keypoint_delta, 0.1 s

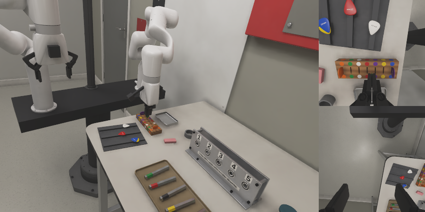R -349 284 695, 0 100 0, 79 0 62, 89. L 0 462 829, 0 100 0, -51 0 86, 1. Camera 537, 5 46 88, 99 -11 0

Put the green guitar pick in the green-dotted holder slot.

R500500500 L515497475503501497499501505
